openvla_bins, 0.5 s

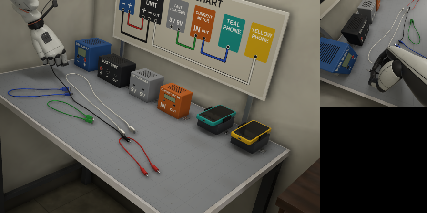R -448 -203 1692, -5 46 89, 61 72 -34, 0, tips 25 54 155, 26 80 157, 9 64 91, -15 61 80, -31 59 73. Base. Camera 674, 14 -89 -44

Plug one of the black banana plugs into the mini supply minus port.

128 128 128 128 128 128 0 128 128 128 128 128 128 128 128 128 128 128 128 128 128 128 128 128 128
